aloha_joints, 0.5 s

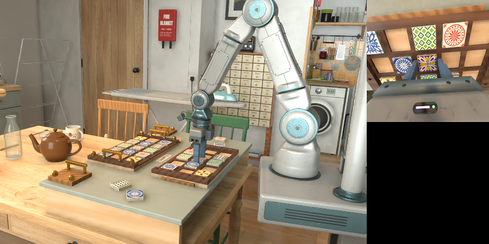R joints 13 19 0 136 0 25 -1, 393 -74 138, 0 0 -100, -20 -98 0, 51. Torso joints 516. Base. Camera 201 1093 556, 21 -95 -23, -97 -23 4
[0.221, 0.333, 0.003, 2.376, 0.000, 0.430, -0.019, 0.47, 0.516, 0.000, 0.000, 0.000]

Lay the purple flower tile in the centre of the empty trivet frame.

[0.226, 0.306, -0.005, 2.349, 0.002, 0.484, -0.012, 0.47, 0.516, 0.000, 0.000, 0.000]
